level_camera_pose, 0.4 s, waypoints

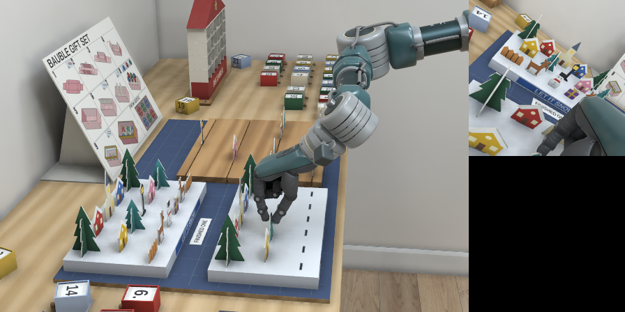R 49 579 1094, -12 99 3, -95 -12 30, 0, tips 16 37 124, 17 55 126, 7 45 63, -10 43 55, -22 42 51. Base. Camera 654, -1 39 92, 100 2 0
R512645524488599503405488530000t500500500i500500500m500500500r500500500l500500500 B500500500

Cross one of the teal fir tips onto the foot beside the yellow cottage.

R512641524488599503405488530009t500492500i499509500m500499508r500497508l501498505 B501501500
